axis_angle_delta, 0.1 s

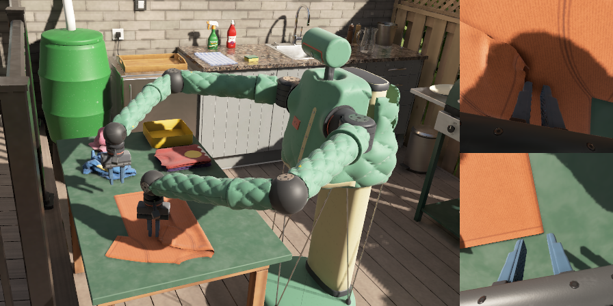R 897 -176 884, 0 0 -100, 100 0 0, 32. L 834 135 823, 0 0 -100, 91 -40 0, 14. Base. Camera 1232 1521 1856, -40 -81 -44, -91 41 7

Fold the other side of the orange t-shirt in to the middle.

right position: 0.0 0.0 0.0
left position: 2.3 -0.1 2.1; rotation: 0.00 0.02 1.00 3.7; gripper: 2.1
base: 0.0 0.0 0.0
